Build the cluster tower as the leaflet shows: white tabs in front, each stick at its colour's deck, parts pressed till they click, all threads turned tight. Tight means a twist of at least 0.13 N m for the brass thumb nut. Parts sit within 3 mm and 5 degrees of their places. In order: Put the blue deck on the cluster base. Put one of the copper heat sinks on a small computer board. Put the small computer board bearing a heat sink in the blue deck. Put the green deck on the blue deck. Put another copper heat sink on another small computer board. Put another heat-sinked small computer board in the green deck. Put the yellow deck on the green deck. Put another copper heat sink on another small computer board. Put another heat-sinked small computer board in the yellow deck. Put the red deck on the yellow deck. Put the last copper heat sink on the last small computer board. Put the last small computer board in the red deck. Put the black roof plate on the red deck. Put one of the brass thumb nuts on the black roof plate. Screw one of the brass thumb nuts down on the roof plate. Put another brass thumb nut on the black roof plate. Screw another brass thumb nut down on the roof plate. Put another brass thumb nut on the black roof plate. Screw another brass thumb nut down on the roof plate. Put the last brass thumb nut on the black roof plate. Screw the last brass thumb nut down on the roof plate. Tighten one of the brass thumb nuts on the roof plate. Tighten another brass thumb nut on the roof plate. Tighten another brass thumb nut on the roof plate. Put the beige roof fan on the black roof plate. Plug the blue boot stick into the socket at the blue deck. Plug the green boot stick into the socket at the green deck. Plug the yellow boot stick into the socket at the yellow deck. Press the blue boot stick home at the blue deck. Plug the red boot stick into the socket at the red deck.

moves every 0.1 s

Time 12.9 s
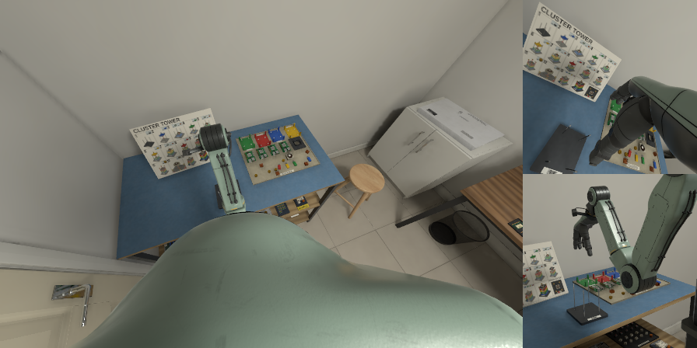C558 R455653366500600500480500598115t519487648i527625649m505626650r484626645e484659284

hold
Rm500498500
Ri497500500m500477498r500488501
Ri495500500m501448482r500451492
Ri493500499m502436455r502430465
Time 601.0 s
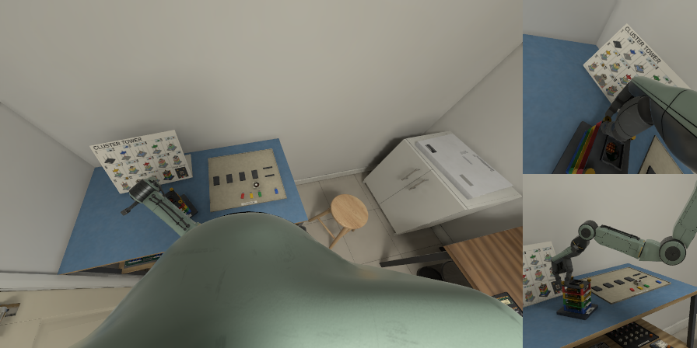C558 R372699337499600499434500575003t519540649i521571650m508553577r486551568e465659269

R500499499501532499500
R500499499500532499500
R500499500500533499500
R500499500500535499500
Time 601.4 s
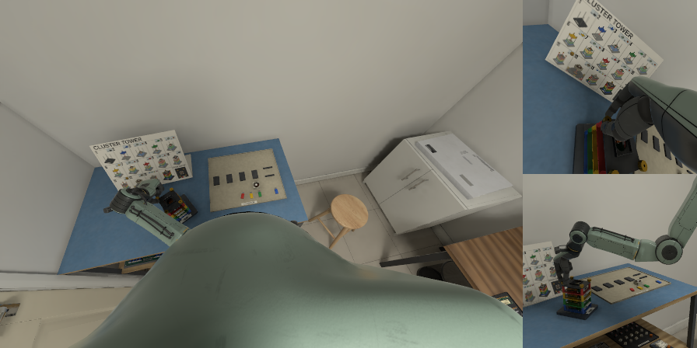C558 R372699337499600500484500599003t519540649i521571650m508554576r486551568e458657267

R500499500500536499500
R499499500500537499500
R499499500499538499500
R500499500499538499500
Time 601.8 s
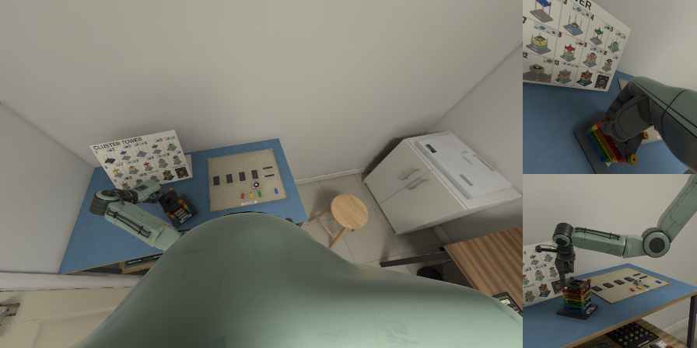C558 R372699337498600500540501592003t519540649i521571650m508554576r486551568e444649270

Rt502507498i501493498
R500499500500490498500t501500500i500499500
R500498500500468499500t501500500i500501500
R501499499500461500500t501499500
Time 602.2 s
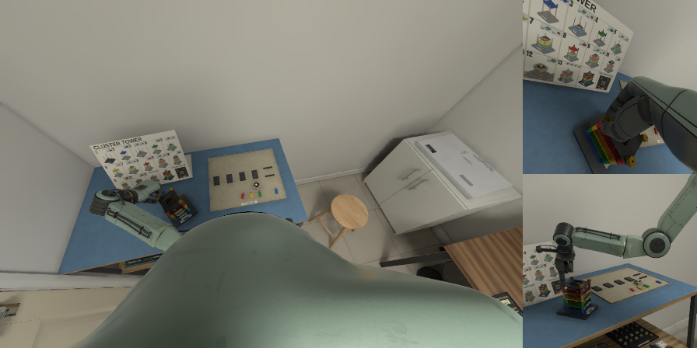C558 R372699337500600500529500596006t519539649i521573651m508554576r486551568e445650270

R501500500500461500500t500499500i500500499
R501501500500462500500i500500499
R500501500500464500500t499495500i499504500m500500501r500500501
R500501499500466501500i499505500m500501504r500498505
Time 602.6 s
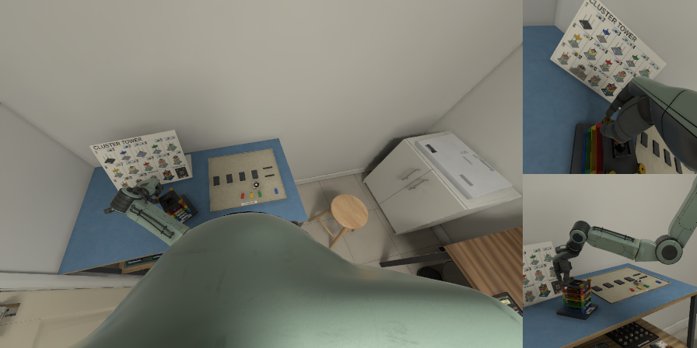C558 R372699337500600500467500594010t519536649i521576650m508554577r486551569e458657267

R501500500500467501500t500497500m500499508r500499506
R501500500500468501500t501500500i500501500m500499505r500499507
R501501500500469500500m500499507r500499506
R500501500500469500500m500499506r500499505
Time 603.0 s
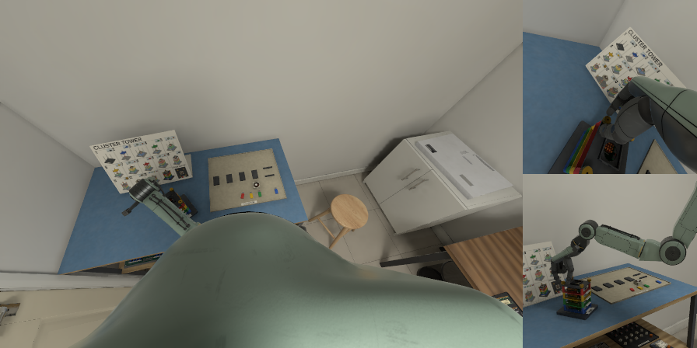C558 R372698337500600501426500568012t519534649i521578650m508553585r487549577e464659269

R500501500499468501500
R500501500499468501500
R501500500499468500500m500500501r500500501
R501501501499468500500t498500500
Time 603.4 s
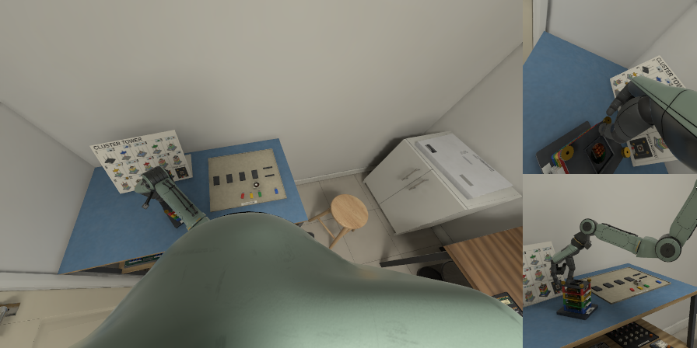C558 R372698337500600501403499526010t521536649i521578650m508552589r487548580e465658275

R501501501499466500500t497499500
R501501501499465500500
R501501501499464500500t498501500i500498500
R500500500499463500500t500505500i500495500
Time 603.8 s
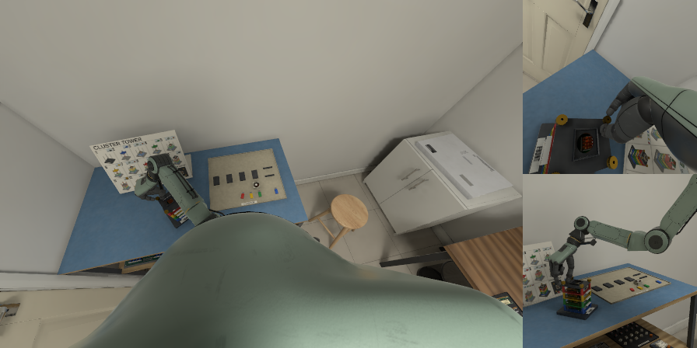C558 R372699337499600501404499473009t519536649i521577650m508552589r487548580e460651285

R500500500499463499500
R500500500499469499500t501505500i501495500
Rt500501500i500498500
R501499499499504500500t500506498i501494498m500500499r500500499
